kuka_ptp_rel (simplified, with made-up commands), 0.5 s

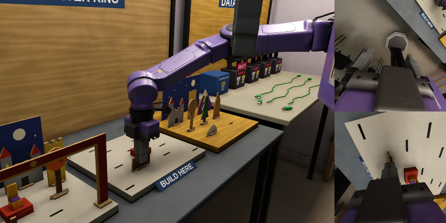R joints 86 9 67 57 77 81 142, 595 -60 877, 0 0 -100, 88 -48 0, 4. L joints 151 57 62 119 88 120 -164, 367 210 1241, 0 0 -100, 0 -100 0, 94. Torso joints 821. Base. Camera 395 660 1283, 17 -93 -33, -98 -19 4

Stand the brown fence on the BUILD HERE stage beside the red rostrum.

R: PTP_REL {A1 1.15, A2 0.92, A3 0.02, A4 2.20, A5 -0.33, A6 0.25, A7 1.12}
R: GRIP(23.7)
L: PTP_REL {A1 0.40, A2 0.39, A3 0.11, A4 0.53, A5 0.01, A6 0.24, A7 0.15}
